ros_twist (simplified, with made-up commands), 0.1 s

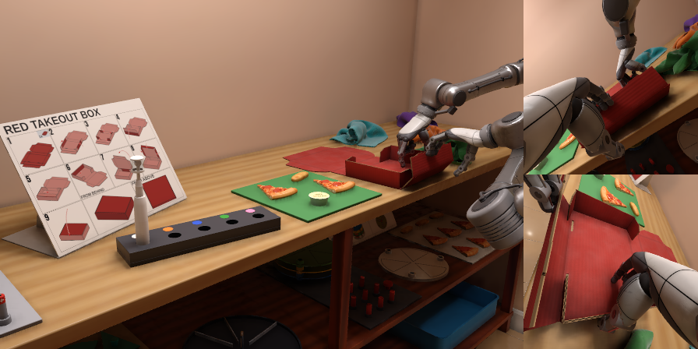R 704 -184 906, -12 -15 -98, 65 74 -19, 46, tips 12 8 133, 16 93 135, 6 47 80, -11 44 72. L 567 -46 957, 46 -11 -88, -86 21 -47, 75, tips 11 -5 134, 25 -97 136, 7 -96 135, -12 -98 131. Base. Camera 175 1434 1360, 55 -78 -30, -82 -58 0

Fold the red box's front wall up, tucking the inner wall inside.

right_twist: {linear: {x: 0.000, y: 0.000, z: 0.000}, angular: {x: 0.00, y: 0.00, z: 0.00}}
right_gripper: {position: 0.043}
right_thumb: {thumb_x: 0.000, thumb_y: 0.000, thumb_z: 0.000}
right_index: {index_x: 0.000, index_y: 0.000, index_z: 0.000}
right_middle: {middle_x: 0.000, middle_y: 0.000, middle_z: 0.000}
right_ring: {ring_x: 0.000, ring_y: 0.000, ring_z: 0.000}
left_twist: {linear: {x: 0.094, y: -0.023, z: 0.015}, angular: {x: 0.01, y: -0.06, z: 0.20}}
left_gripper: {position: 0.069}
left_thumb: {thumb_x: 0.001, thumb_y: -0.045, thumb_z: 0.000}
left_index: {index_x: 0.000, index_y: 0.000, index_z: 0.000}
left_middle: {middle_x: 0.000, middle_y: 0.000, middle_z: 0.000}
left_ring: {ring_x: 0.000, ring_y: 0.000, ring_z: 0.000}
cmd_vel: {linear: {x: 0.000, y: 0.000}, angular: {z: 0.00}}
